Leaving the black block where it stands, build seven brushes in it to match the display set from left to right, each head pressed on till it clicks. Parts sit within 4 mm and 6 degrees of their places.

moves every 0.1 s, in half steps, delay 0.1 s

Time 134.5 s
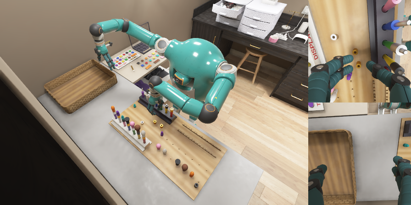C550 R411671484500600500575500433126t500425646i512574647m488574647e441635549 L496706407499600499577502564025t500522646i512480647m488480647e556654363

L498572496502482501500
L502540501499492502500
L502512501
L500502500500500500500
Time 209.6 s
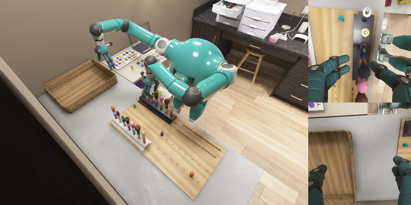C550 R411670484500600500575500433126t500425646i512574647m488574647e441635549 L488689436499600501567500575036t500527645i512473646m488474647e538640380

L406464510499500502500t500497500i500504500
L404480509i500504500
L410494508t500495499m500504499
L430532506t500499500m500501500
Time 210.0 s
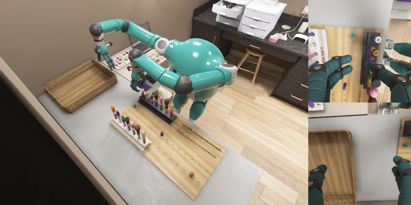C550 R411670484500600500575500433126t500425646i512574647m488574647e441635549 L468681438500600501567499574027t500523645i512478646m488479647e528636395

L455572504t500493498i500505499m500506498
L479594501499500502500t500501501i500500501m500499501
L494598501t500502501m500498501
L502600501
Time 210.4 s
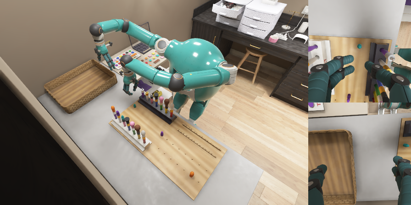C550 R411671484500600500575500433126t500425646i512574647m488574647e441636549 L458694439500600500567500574020t500518644i512481646m488482646e523643403

L502596501
L500582500m500499500
L500566500
L501536498
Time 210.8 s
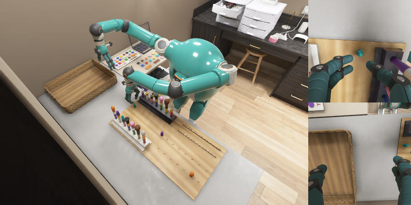C550 R411670484500600500575500433126t500425646i512574647m488574647e441635549 L458714439500600500567500575025t500521645i512479647m488480647e522654402

L500510500
hold
hold
L503524503
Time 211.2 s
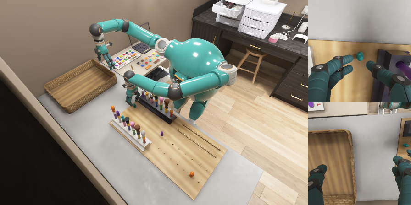C550 R411670484500600500575500433126t500425646i512574647m488574647e441635549 L458719439499600500567500575025t500521645i512479647m488479647e523657402

L503544505
L503546505
L500534503t500496500i500505500m500505500
L500520500t500495500i500506500m500506500
